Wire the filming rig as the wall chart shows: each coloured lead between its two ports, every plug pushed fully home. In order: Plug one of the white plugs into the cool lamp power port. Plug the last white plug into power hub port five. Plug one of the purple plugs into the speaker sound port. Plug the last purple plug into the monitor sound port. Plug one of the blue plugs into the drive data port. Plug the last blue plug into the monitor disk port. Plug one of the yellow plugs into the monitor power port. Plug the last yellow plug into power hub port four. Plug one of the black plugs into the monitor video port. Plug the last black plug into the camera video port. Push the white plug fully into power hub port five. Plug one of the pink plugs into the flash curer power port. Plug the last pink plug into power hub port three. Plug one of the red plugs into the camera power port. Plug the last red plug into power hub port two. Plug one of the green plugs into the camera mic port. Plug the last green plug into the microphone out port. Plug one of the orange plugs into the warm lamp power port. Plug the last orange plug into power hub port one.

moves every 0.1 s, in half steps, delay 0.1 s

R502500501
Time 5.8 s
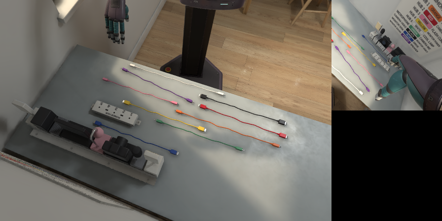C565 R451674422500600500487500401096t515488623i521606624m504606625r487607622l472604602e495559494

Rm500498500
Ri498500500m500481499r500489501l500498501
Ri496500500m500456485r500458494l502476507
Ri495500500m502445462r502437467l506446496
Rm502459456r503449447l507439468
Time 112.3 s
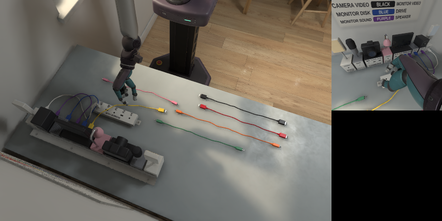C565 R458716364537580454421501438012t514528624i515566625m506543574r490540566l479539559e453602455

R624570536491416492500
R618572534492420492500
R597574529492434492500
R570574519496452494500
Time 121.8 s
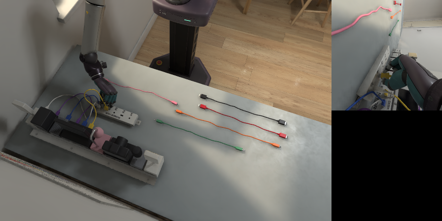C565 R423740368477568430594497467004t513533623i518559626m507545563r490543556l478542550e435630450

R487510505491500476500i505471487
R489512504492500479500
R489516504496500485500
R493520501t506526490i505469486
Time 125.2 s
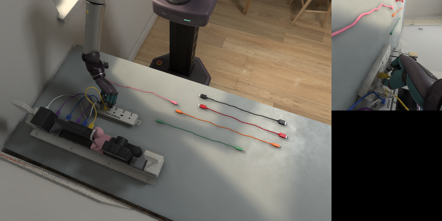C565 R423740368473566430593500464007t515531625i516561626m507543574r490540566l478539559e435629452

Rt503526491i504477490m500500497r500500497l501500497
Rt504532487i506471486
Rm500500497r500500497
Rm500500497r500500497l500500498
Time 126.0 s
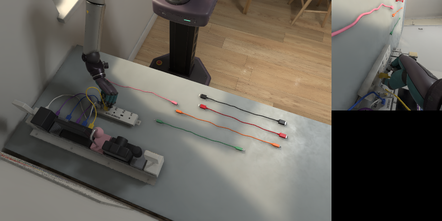C565 R423740368473566430593500464004t515532625i516559626m507544567r491540560l479540554e435629452

Rm500500497r500501497l500500498
R500500500497500497500
R497502503496500489500
R492504503493500482500m500501498r499501499l500501499
R489508506491500476500
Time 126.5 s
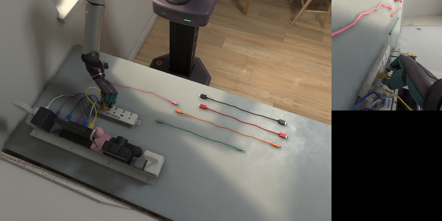C565 R423740368475566429593496464004t514533624i516559626m507544564r491541557l479540552e434630452

R489512506489500476500
R489514506492500479500r500502499l500501499
R492516503
R497518503502502501500
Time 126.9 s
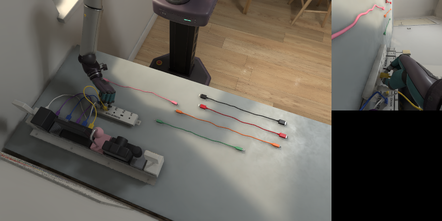C565 R422741368484564425592481465003t513534624i515560626m507545563r490543556l478542551e431636454

R499518502505502509500
hold
R497514501
hold
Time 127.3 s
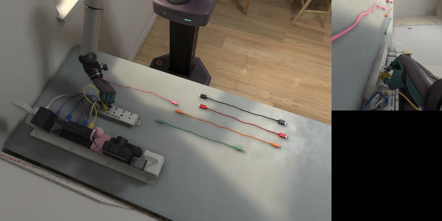C565 R422741369482564425592484464002t511536623i515562626m507545563r490543556l478542550e431636453

hold
R497512501503500503500t507524491i506471488m500500501r500500501l500500501
R498510499t506512496i503484494m499500502r500498504l501499503
R500508500504500506500t505497500i501498498m499499506r500498507l501497507e499500502
R503506499503500508500t504492501i500504499m499499510r500498508l501498507
R504500502503500508500t505491501m500499508l500499505
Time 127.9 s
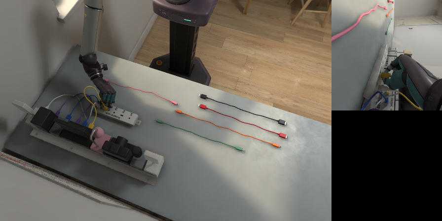C565 R422742369481564426592486464004t511535623i515563626m506544565r490541559l479541554e431636453

R505492504502500510500t502493501i499503500m500500505r500499503l500499502
R509490510502500512500m500500502r500500502l500500501
R514488517503500512500t500499501r500500501l500500501
R517482531503500514500t499501500i500499500m500500501
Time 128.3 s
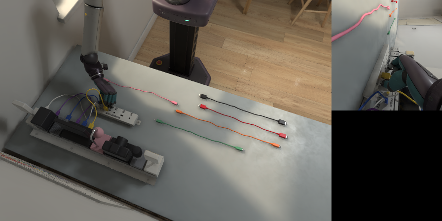C565 R422742369478564427593491464014t516526624i515567625m506543573r490540565l479539559e432634454

R523474543505502513500
R531464550507510505500
R541456551508520497500t500501500
R554458536513542484500
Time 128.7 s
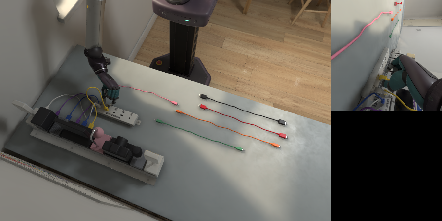C565 R425738375472565429593499462013t515527624i515566625m506543574r490541566l479539559e434625458

R566466518517562475500e516444538
R570476504518572469500e516458524
R571484502519572467500e539454480
R569486502516572463500e579440427
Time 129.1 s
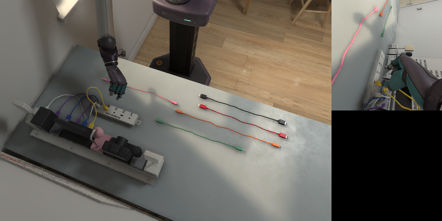C565 R434732379461574445576492436012t515528625i515566625m506543574r490541566l479539559e437616464

R572484500512578462500e610432397
R572482499507588459500e617440400
R572480499500592459500e612452418
R574480499494596458500e604464430
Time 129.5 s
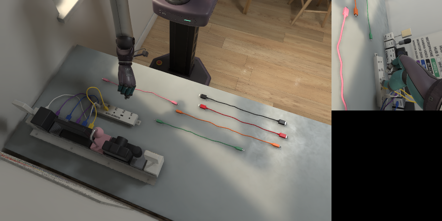C565 R447731380461587469539485409012t515528625i515566625m506543574r490541566l479539559e451606451

R575482502489596460500e596474439
R578482501485596463500
R577482503480596465500
R580482502477596468500
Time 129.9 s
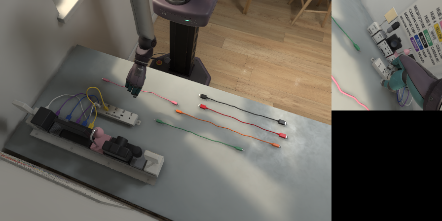C565 R460728380471594484481478404012t515528625i515566625m506543574r490541566l479539559e467600440

R581484504474598474500
R584484503473598477500
R585488504473600482500e561528446
R587492505471600485500
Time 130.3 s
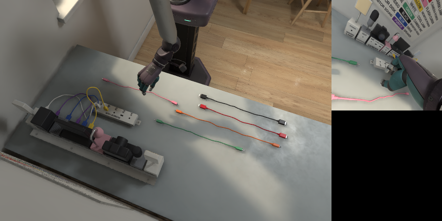C565 R474725381479597485430474434012t515528625i515566625m506543574r490541566l479539559e480600432

R589500506472600488500
R592504505473600493500
R592508505474602495500
R592512503475602498500
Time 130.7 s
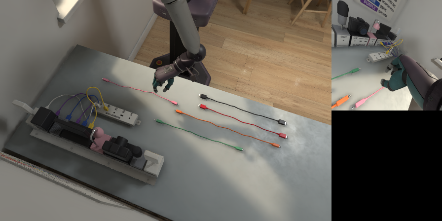C565 R489725381477596481404474488012t515528625i515566625m506543574r490541566l479539559e490607422

R591512502475602498500
R591512502476602500500
R591512502478602501500
R591512502477602503500
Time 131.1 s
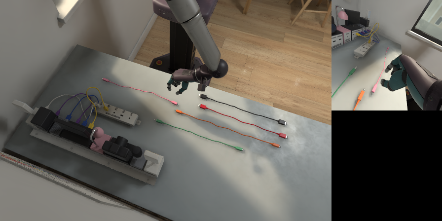C565 R504727382468593484414478547012t515528625i515566625m506543574r490541566l479539559e500619413

R590512499479602504500
R586512498478602506500
R586512498479602508500e519570476
R583512499480602511500e509566480
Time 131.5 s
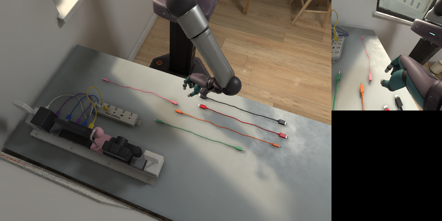C565 R519729382459591494456486589012t515528625i515566625m506543574r490541566l479539559e507630408

R581514498482602512500
R572518499484594513500
R558532497487576510500
R539540500491552507500e496548489
